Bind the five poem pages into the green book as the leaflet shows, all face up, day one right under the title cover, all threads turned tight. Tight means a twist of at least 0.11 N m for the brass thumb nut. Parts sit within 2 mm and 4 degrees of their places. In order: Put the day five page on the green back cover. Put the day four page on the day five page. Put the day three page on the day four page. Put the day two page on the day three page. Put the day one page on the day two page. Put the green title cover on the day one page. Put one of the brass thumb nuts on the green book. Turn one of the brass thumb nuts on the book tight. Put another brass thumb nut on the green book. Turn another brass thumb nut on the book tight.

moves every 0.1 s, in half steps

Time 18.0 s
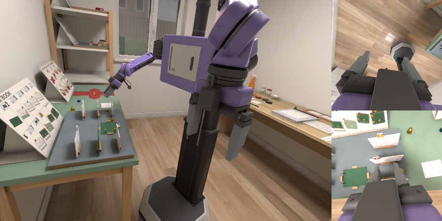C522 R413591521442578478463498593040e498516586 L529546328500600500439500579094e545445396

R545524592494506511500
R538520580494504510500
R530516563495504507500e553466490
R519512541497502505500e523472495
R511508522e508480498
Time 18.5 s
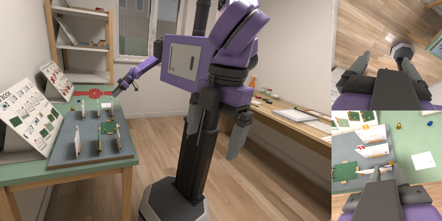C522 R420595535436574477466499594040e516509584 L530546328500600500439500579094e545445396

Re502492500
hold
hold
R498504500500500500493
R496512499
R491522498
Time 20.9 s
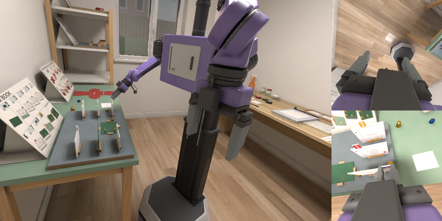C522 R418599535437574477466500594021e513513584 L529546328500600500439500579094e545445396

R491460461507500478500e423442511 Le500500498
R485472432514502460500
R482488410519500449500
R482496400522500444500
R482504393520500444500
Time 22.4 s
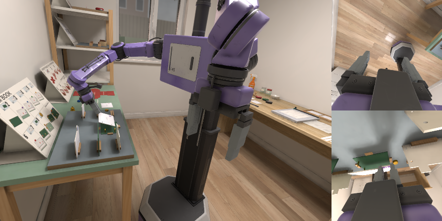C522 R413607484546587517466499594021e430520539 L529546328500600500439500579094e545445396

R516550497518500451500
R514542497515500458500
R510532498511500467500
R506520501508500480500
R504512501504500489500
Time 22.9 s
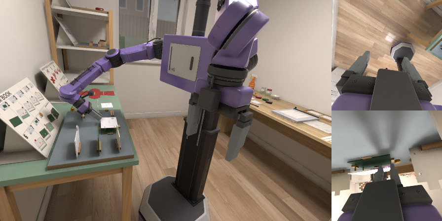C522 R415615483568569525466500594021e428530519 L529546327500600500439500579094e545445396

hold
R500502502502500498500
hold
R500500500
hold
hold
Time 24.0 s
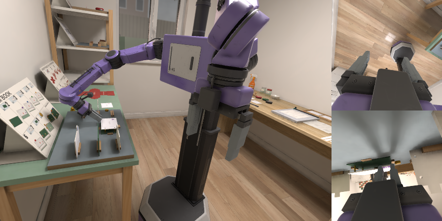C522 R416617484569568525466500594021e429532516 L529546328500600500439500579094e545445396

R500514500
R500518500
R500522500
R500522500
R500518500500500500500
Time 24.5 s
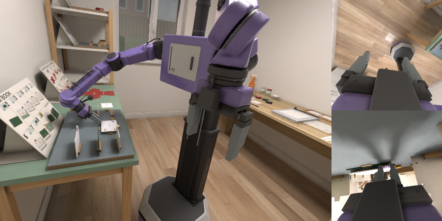C522 R415621484569568525466500594021e429534514 L529546328500600500439500579094e545445396

R500512498
R500508500
hold
hold
hold
R502498500500500500510
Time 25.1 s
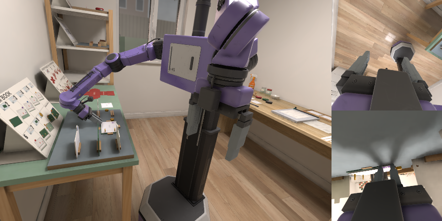C522 R415623484569568525466500594021e430536512 L529546328500600500439500579094e545445396

R502498500500500500509
hold
R500500500
R498498500
R496486499499500504500e498492519
R491470496496500511510
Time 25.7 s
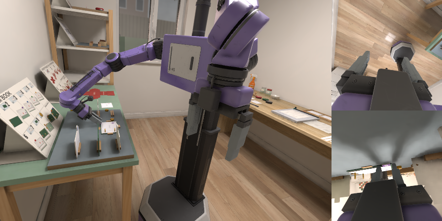C522 R415621483568569525466499594030e430535513 L529546327500600500439500579094e545445396

R486448491491500523500
R484432483487500534500
R486420472483500545500
R490418463483500551500e506438591
R492420455479500554500
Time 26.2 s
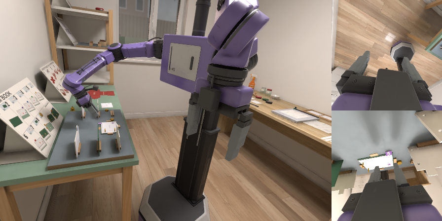C522 R412606478543588517466499594040e428521531 L529546328500600500439500579094e545445396

R495426448479500554500
R497436441477500554500
R498448435479500554500
R499460429480500556500
R499470420480500556500
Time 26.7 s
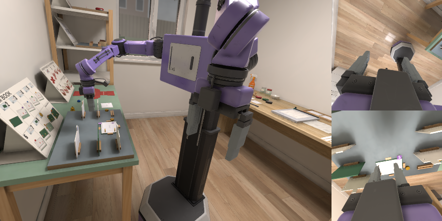C522 R411594464502600502466499594040e431514541 L529546328500600500439500579094e545445396

R499484412480500556500
R502496405480500556500e487516460
R504508399480498556500
R505514394478498556500
R507516394479498554500
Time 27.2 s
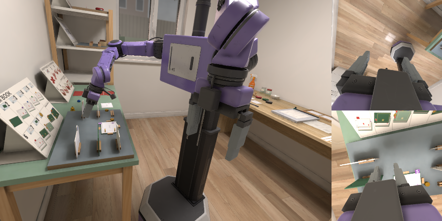C522 R411594443460591487466499594040e428517531 L529546328500600500439500579094e545445396

R506516398481500551500
R508514414483500545500
R506512433485500536500e502536434
R503508458491500525500
R501506477495500513500
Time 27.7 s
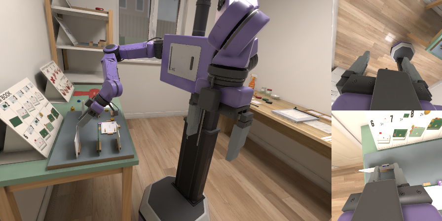C522 R412596426437574478466500594040e426524515 L529546327500600500439500579094e545445396

hold
hold
R500500500
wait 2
R498504500500500500493
R496510499
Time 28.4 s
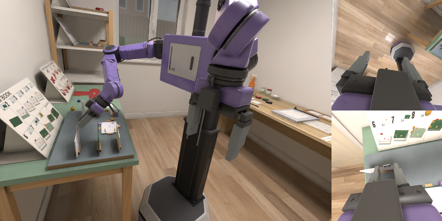C522 R412596426436573477466500594035e427524513 L529546328500600500439500579094e545445396

R494522499
R493528497
R491530498
R493526497
R496518499
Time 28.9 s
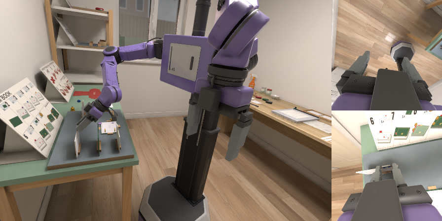C522 R411602425436573477466500594033e427526512 L529546327500600500439500579094e545445396

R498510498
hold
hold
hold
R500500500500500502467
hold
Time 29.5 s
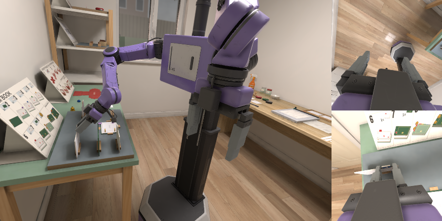C522 R410603425436573477466500594028e427527511 L529546328500600500439500579094e545445396

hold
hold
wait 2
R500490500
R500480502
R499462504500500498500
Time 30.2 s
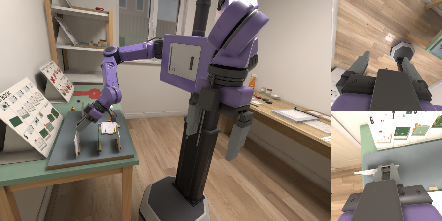C522 R410602425435573477466499594021e427526511 L529546327500600500439500579094e545445396

R495454515501500494500
R484460549506500482500e495470562
R472474586512500469500e500464594
R464488615515500458500e509462615
R462494623518500453500e516462611
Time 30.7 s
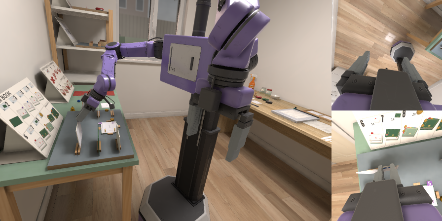C522 R406594438448583481466500594021e427519526 L529546327500600500439500579094e545445396

R466500624519500449500e522468600
R475504620521502446500e524480581
R491512608520502444500e518484553
R509518596522502442500e510490528
R524526581522500440500e504500509
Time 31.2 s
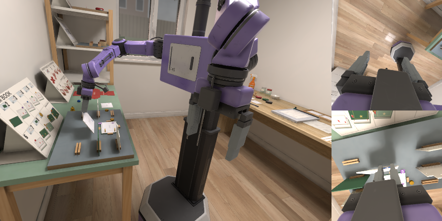C522 R402596463485599495466499594021e431514542 L529546328500600500439500579094e545445396

R537530566523500438500
R542536552523500439500
R542542544523500439500
R541546536523500439500
R537548529522500440500
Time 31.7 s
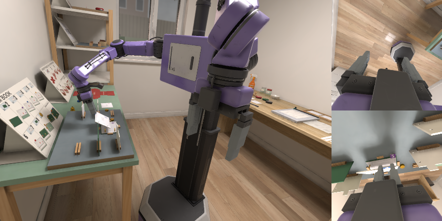C522 R411604475531594512466499594021e429517536 L529546328500600500439500579094e545445396

R531550520520500442500
R525552513519500447500e492558410
R522544507517500455500
R517536504513500466500
R511520504509500477500
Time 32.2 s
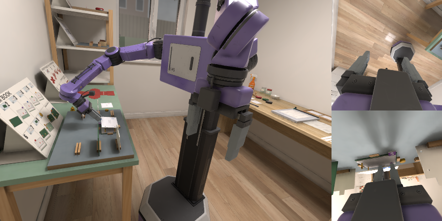C522 R417614478564573523466500594021e428528518 L529546327500600500439500579094e545445396

R507512503
R502504502503500495500
hold
R500500500
hold
hold
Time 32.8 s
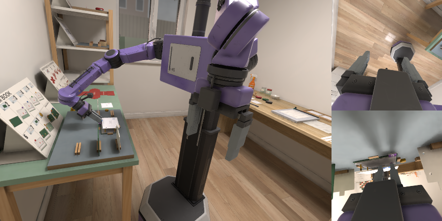C522 R417616478568569525466499594021e428530514 L529546328500600500439500579094e545445396

R500500500500500498500
R498502498
R495504497501502496500
R493506495501502494500
R495508497
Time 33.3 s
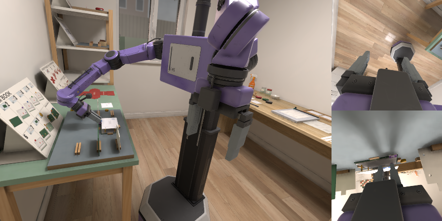C522 R417617478571566525467500594021e429532511 L529546328500600500439500579094e545445396

R496512499501500496500
R498516500
R500518500
R500520500
R500518500
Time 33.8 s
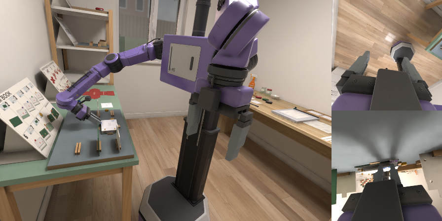C522 R416620478572565525467500594021e430535507 L529546328500600500439500579094e545445396

R500512500
R500506500
hold
hold
hold
R500500500500500500510
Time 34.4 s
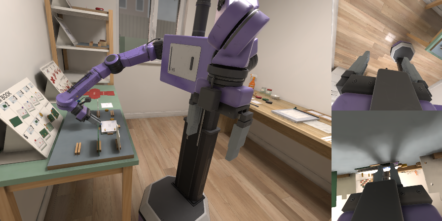C522 R416622478571565525467500594021e431537506 L529546328500600500439500579094e545445396

R500500500500500500509
hold
hold
R500498500
R496486499497500507500
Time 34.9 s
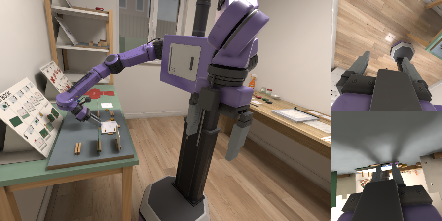C522 R416621478571565525467500594030e431537506 L529546328500600500439500579094e545445396

R493468495495500513510
R490446494492500526500e477436581
R498432490487500536500e482426602
R513426485484500547500
R532426479481500551500
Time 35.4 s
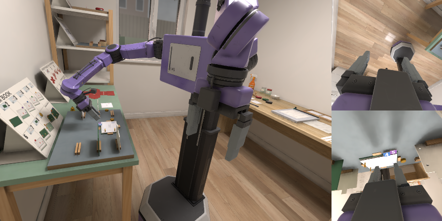C522 R416609476552583519467499594040e427523523 L529546328500600500439500579094e545445396

R547430473479500554500
R556436467478500556500
R559444462478498556500
R560454458480498556500e520484553
R563464451479498554500
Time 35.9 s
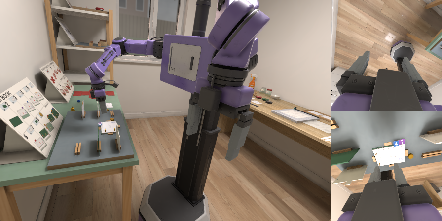C522 R428596468511599505467499594040e431513543 L530546328500600500439500579094e545445396

R563474443480500556500
R565486434478500556500
R568496426478500556500
R570504419478498556500e469524396
R572508417480498556500e472538363
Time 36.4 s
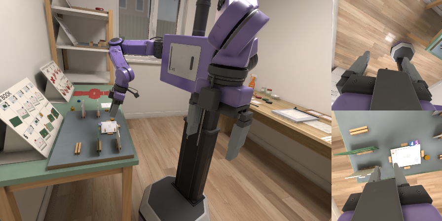C522 R443594452468594489466499594040e428514533 L529546328500600500439500579094e545445396

R570510417480500556500e482550344
R567508422479500552500e501552336
R557506434481500545500e515550355
R546504449485500534500e522544389
R530502469491500523500e519538436
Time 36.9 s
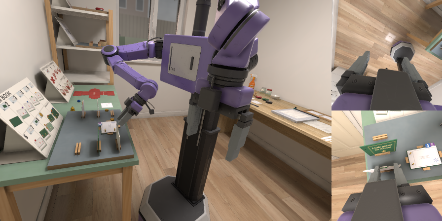C522 R455596437438576478467500594040e428525501 L530546327500600500439500579094e545445396

R515502484e513532475
R505500495
hold
hold
hold
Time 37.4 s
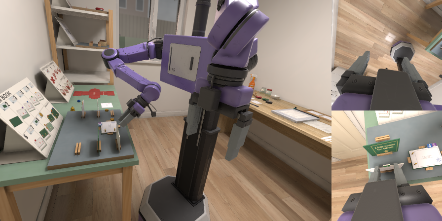C522 R457596436436574477466500594040e429529498 L529546328500600500439500579094e545445396

R500506498500500502493
R496512499
R493522497
R491526498
R491528498
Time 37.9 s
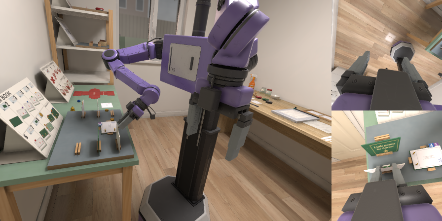C522 R455600436436573477467500594033e430530497 L529546328500600500439500579094e545445396

R491526498
R493518497
R496510499
R500504500
hold
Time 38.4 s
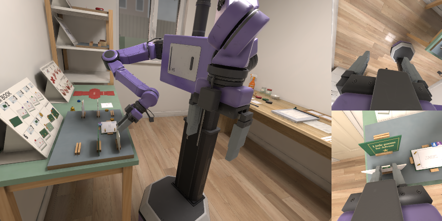C522 R454603435436573477466500594033e430531497 L529546328500600500439500579094e545445396

hold
R500500500500500500467
hold
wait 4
R500492500
R500480502
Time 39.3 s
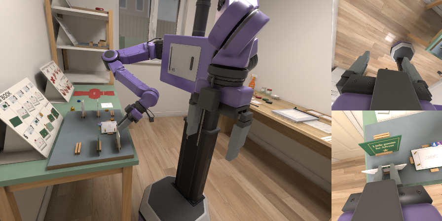C522 R454603435436573477466500594021e430530497 L529546328500600500439500579094e545445396

R497464503500500498500e490484519
R490454508502500491500e488476531
R469460525509500475500
R446474545516500460500
R429486557519500449500
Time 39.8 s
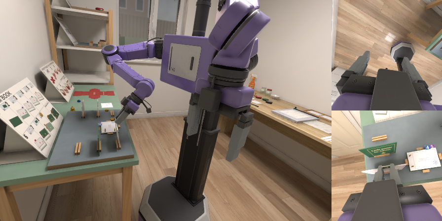C522 R450595439445581481466499594021e426523508 L530546327500600500439500579094e545445396

R424492562518500445500
R419500567518500445500e513464634
R416506572518500445500e523480614
R414514574519500447500e524490589
R414516574519500449500e519494559
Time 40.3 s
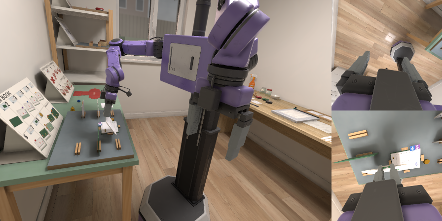C522 R432595454484599494466500594021e429515536 L529546328500600500439500579094e545445396

R420522573519500449500
R427526567519500447500
R447534557521500446500
R467540544520500444500
R487548532522500444500
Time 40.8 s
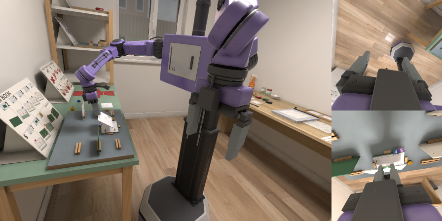C522 R418602469525596509466500594021e429516536 L529546328500600500439500579094e545445396

R501552522520500444500
R507552515521500446500e491552414
R511550512520500451500
R510542508515500458500
R510532506512500469500
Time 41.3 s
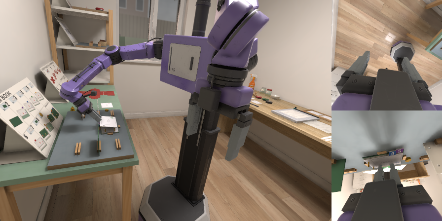C522 R419613472561576522466500594021e427527517 L529546328500600500439500579094e545445396

R507520505508500480500
R505512503506500489500
hold
hold
hold
hold
